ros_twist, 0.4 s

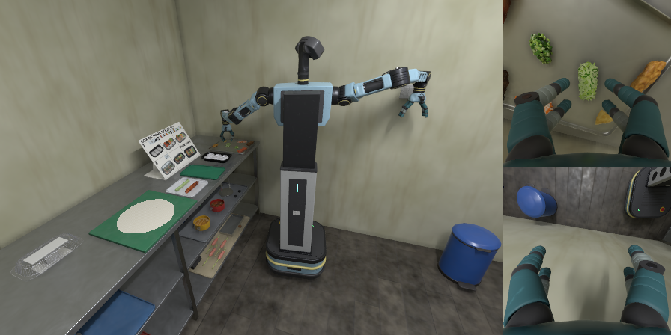R 216 -671 1134, 0 0 -100, 0 100 0, 112, tips 19 -66 131, 19 66 131, -19 66 131, -19 -66 131. L 411 613 859, 0 0 -100, -21 98 0, 48, tips 19 32 131, 19 -32 131, -19 -32 131, -19 31 131. Base. Camera -1449 -35 1576, 87 21 -45, 21 -98 -5

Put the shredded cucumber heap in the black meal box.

right_twist: {linear: {x: 0.000, y: 0.000, z: 0.000}, angular: {x: 0.00, y: 0.00, z: 0.00}}
right_gripper: {position: 0.112}
right_thumb: {thumb_x: 0.000, thumb_y: 0.000, thumb_z: 0.000}
right_index: {index_x: 0.000, index_y: 0.000, index_z: 0.000}
right_middle: {middle_x: 0.000, middle_y: 0.000, middle_z: 0.000}
right_ring: {ring_x: 0.000, ring_y: 0.000, ring_z: 0.000}
left_twist: {linear: {x: 0.005, y: 0.004, z: -0.079}, angular: {x: 0.01, y: -0.03, z: -0.02}}
left_gripper: {position: 0.048}
left_thumb: {thumb_x: 0.000, thumb_y: 0.000, thumb_z: 0.000}
left_index: {index_x: 0.000, index_y: 0.000, index_z: 0.000}
left_middle: {middle_x: 0.000, middle_y: 0.000, middle_z: 0.000}
left_ring: {ring_x: 0.000, ring_y: 0.000, ring_z: 0.000}
cmd_vel: {linear: {x: 0.000, y: 0.000}, angular: {z: 0.000}}
